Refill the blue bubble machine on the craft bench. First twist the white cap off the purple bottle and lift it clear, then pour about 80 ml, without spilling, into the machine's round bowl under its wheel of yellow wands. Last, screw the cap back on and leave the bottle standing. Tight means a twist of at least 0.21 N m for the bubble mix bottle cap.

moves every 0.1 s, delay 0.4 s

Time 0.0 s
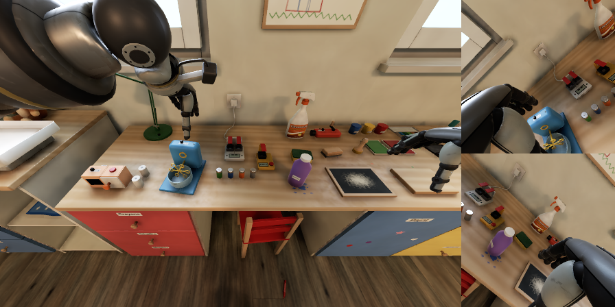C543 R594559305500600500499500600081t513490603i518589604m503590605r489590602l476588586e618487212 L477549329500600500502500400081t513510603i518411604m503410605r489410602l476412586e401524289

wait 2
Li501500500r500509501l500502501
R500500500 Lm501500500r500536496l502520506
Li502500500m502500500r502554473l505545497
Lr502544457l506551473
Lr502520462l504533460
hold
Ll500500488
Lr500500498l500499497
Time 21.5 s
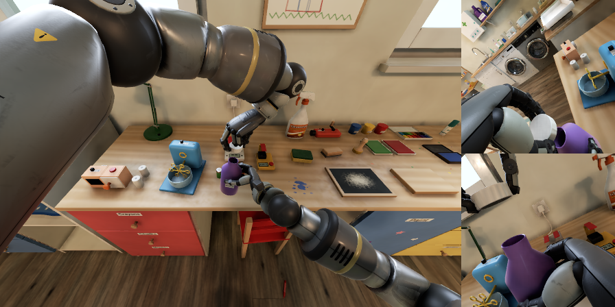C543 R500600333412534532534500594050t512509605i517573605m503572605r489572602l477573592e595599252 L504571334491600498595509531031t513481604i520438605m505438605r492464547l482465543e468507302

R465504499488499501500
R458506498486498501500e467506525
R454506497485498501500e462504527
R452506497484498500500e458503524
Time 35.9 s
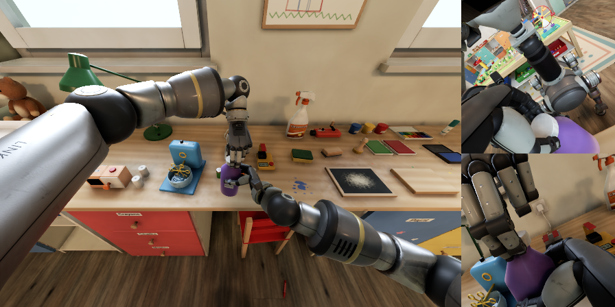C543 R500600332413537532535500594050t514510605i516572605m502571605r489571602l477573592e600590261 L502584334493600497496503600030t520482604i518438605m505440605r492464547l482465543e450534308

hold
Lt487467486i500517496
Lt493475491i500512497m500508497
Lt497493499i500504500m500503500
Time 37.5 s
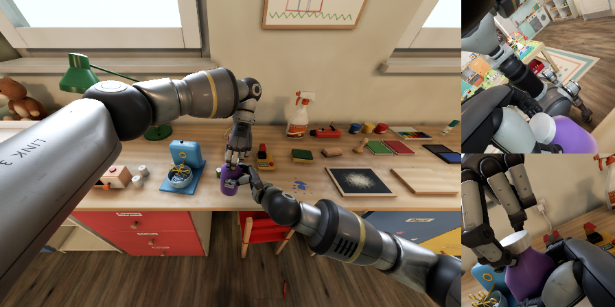C543 R500600332412536531534501594049t513509605i517572605m503571605r489571602l477573592e601590262 L501584334491600497515504599054t516493604i519426605m505427605r492466550l482466546e454532308

L501486501l500500501
L502479501e502485499
R501502500 L502474500e503478498
R504508501 L502475500e503481498
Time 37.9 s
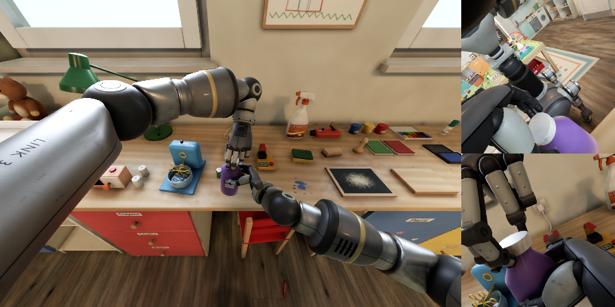C543 R500600332412536531534501594049t512509605i517572605m503571605r489571602l477573592e601590261 L502583334491600497515504599052t513493604i520428605m505429605r492466555l482467549e454531308

R509513502500502500500 L502480500e503487498
R522512506501506499500 L502486501e503491499
R536507511501508498500t503538489i500478497 L501489500e502493499
R543503512501509499500
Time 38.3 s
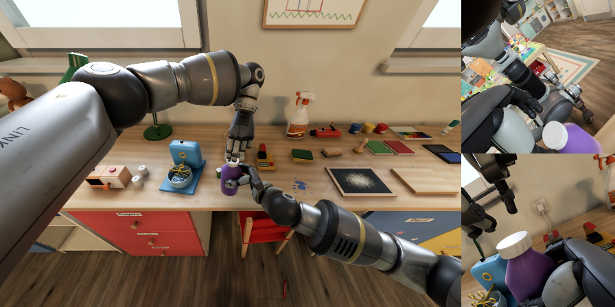C543 R501602333412536532534500594049t512509605i517572605m504571605r489571602l477573592e601590261 L502573334491600497515504599052t513493604i520428606m505429605r492466555l482467550e455524308

R546500512501510499500 L500498500
R546500513501511499500e517488487
R546499514501511499500
R546500513501510498500t504538489
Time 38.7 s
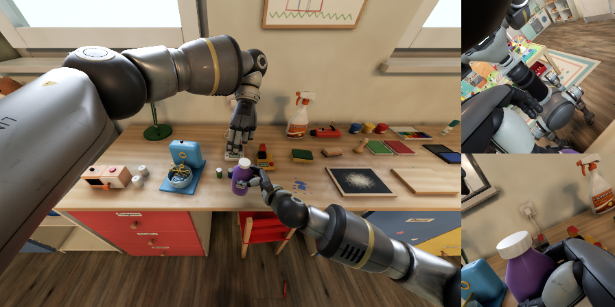C543 R515605337417537541544499590050t512509605i517572605m504571605r489571602l477573592e606588255 L503568334491600497515504599052t513493604i520428606m505429605r492466555l482467550e456521307

R547500513501510498500
R546500513501510499500
R546500513501510499500
R546499513501511499500e503500488
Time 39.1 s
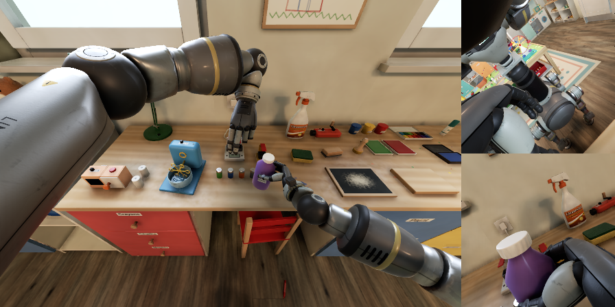C543 R535605344425538554558496582050t512509605i517572605m504571605r489571602l477573592e613583249 L503568334491600497515504599052t513493604i520428606m505429605r492466555l482467550e456521307

R544501513501511498500e500504488
R539507511500509498500e497507490
R532513510500507499500e493512491
R519519506e489517492
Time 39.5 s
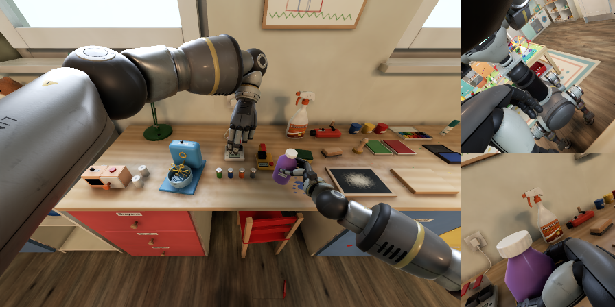C543 R556605350435538566570494571050t513509605i517572605m504571605r489571602l477573592e616581244 L503568334491600497515504599052t513493604i520428606m505429605r492466555l482467550e456521307

R508521502501502500500
R502517500
R500512500e490512496
R500508500e492509497
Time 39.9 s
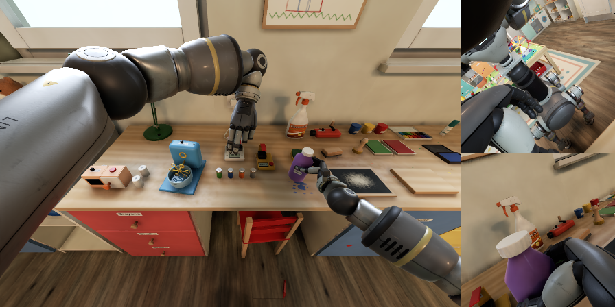C543 R570611355443539572576493564050t513509605i517572605m504571605r489571602l477573592e614586240 L503568334491600497515504599052t513493604i520428606m505429605r492466555l482467550e456521307

R500506499
hold
R500501500
hold
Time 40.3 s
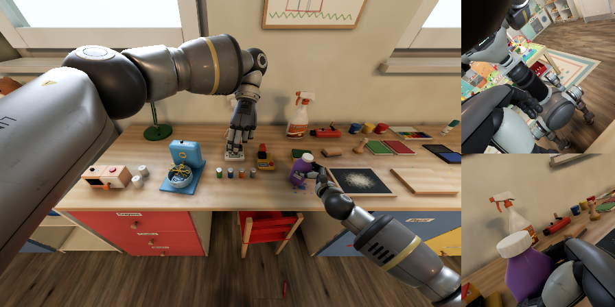C543 R571617355444539573577493563050t513509605i517572605m504571605r489571602l477573592e609591237 L503568334491600497515504599052t513493604i520428606m505429605r492466555l482467550e456521307

hold
hold
Rt501528494i500484499m500491499r500497500
Rt500508500i500495500m500497500r500499500
